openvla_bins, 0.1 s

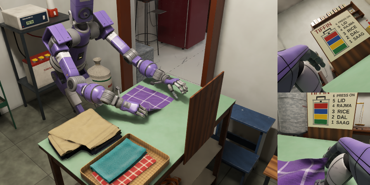R 21 117 1544, 59 49 64, 71 7 -70, 36, tips 15 21 124, 21 72 126, 4 73 125, -13 72 121. L 254 14 1651, 48 85 -20, -36 40 84, 69, tips 15 -5 124, 21 -89 125, 4 -89 125, -13 -90 122. Base. Camera 1766, -2 -84 -54

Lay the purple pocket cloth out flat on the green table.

129 129 127 128 128 128 97 128 128 128 128 128 128 128 128 128 128 128 128 128 127 128 128 128 128 183 128 128 128 128 128 128 128 128 128 128 128 128 128 128 128
